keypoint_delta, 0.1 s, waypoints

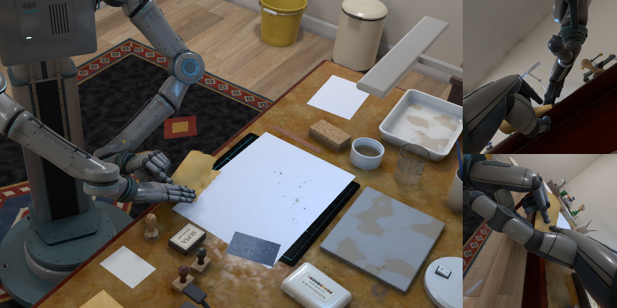R -107 1129 1102, 25 97 -7, 79 -16 59, 93, tips 123 8 34, 27 142 91, 5 150 96, -17 141 93, -39 120 81. L -94 1098 1186, 77 32 -55, -27 95 17, 14, tips 15 -24 122, 15 -68 123, 6 -36 87, -9 -32 79, -18 -32 70. Camera 1104, 4 64 77, 100 -7 0

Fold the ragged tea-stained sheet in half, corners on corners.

R501501500498500500498502500t500500500i500499501m500500501r500500500l499500499 L501500501500493498496506500t500496500i500506499m500500500r500500499l501500501
